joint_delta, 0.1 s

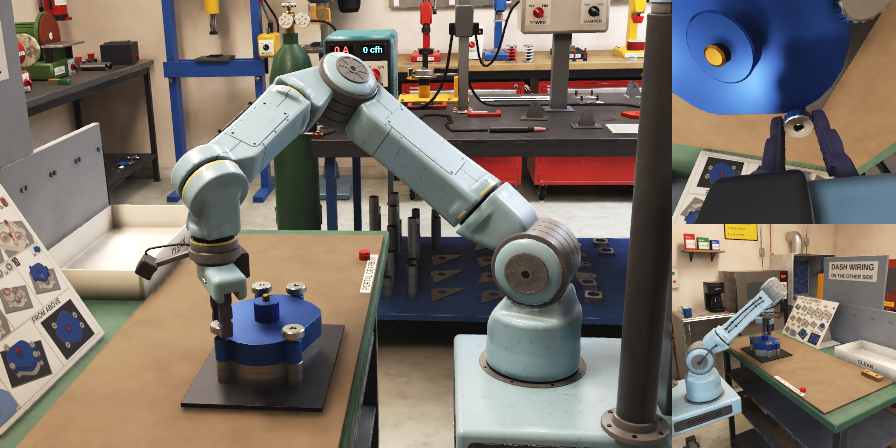R joints 21 50 76 102 -76 85 -164, 507 211 106, 1 1 -100, -49 87 0, 28. Torso joints 468. Base. Camera 203 1221 563, 13 -95 -30, -99 -13 -3

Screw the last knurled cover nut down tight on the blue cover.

R498501496501499498501473 B500500500
